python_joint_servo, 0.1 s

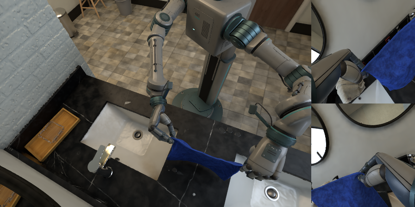R joints 98 -22 69 37 8 -5 -3, 612 392 1074, -11 94 -33, 97 18 17, 0, tips 16 41 123, 22 53 121, 4 47 123, -13 48 119, -27 50 106. L joints 149 101 61 94 -83 -88 38, 488 597 1079, 16 6 -99, -92 -35 -17, 0, tips 15 -40 123, 20 -52 120, 4 -47 123, -12 -47 120, -28 -50 106. Torso joints 766. Camera 719 540 1643, -22 -46 -86, -83 56 -9
right.servo_j([1.702, -0.388, 1.204, 0.642, 0.142, -0.084, -0.045])
right.gripper.move(0.000)
right.move_thumb(0.016, 0.041, 0.123)
right.move_index(0.022, 0.053, 0.121)
right.move_middle(0.004, 0.047, 0.123)
right.move_ring(-0.013, 0.048, 0.119)
right.move_little(-0.027, 0.050, 0.106)
left.servo_j([2.595, 1.767, 1.073, 1.636, -1.457, -1.539, 0.666])
left.gripper.move(0.000)
left.move_thumb(0.015, -0.040, 0.123)
left.move_index(0.020, -0.052, 0.120)
left.move_middle(0.004, -0.047, 0.123)
left.move_ring(-0.012, -0.047, 0.120)
left.move_little(-0.028, -0.050, 0.106)
torso.move(0.766)

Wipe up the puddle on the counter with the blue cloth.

right.servo_j([1.702, -0.388, 1.205, 0.643, 0.141, -0.084, -0.046])
right.move_thumb(0.021, 0.079, 0.098)
right.move_index(0.019, 0.033, 0.110)
right.move_middle(0.006, 0.036, 0.116)
right.move_little(-0.027, 0.050, 0.107)
left.move_thumb(0.021, -0.080, 0.097)
left.move_index(0.020, -0.033, 0.111)
left.move_middle(0.005, -0.036, 0.116)
left.move_little(-0.028, -0.049, 0.107)
